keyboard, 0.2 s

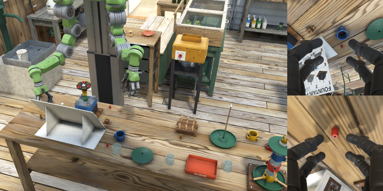R -693 1233 1610, 14 98 -14, 72 0 69, 38, tips 18 -26 147, 18 27 147, -18 27 147, -18 -27 147. L -74 974 1398, -16 98 -13, 61 0 -79, 44, tips 18 30 146, 18 -30 147, -18 -29 146, -18 30 147. Base. Camera 1270, 1 58 81, 100 -1 0

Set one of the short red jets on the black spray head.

R> d1 f12 w1 x22 thumb 0 8 0 index 0 -7 0 middle 0 -7 0 ring 0 7 0
